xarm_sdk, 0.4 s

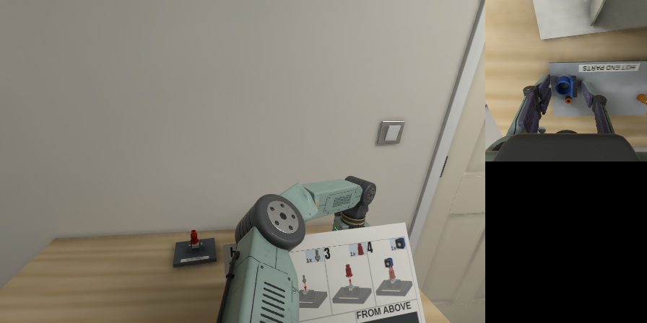R 748 -398 840, -1 0 -100, 6 100 0, 55. Base. Camera 248 -12 1372, 93 -12 -34, -13 -99 0
arm.set_servo_cartesian([748.0, -398.5, 840.3, 180.0, -0.6, 176.3])
arm.set_gripper_position(391)
base.move(0.0, 0.0, 0.0)

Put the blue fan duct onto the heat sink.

arm.set_servo_cartesian([749.1, -398.1, 832.7, 179.9, -0.5, 176.3])
arm.set_gripper_position(101)
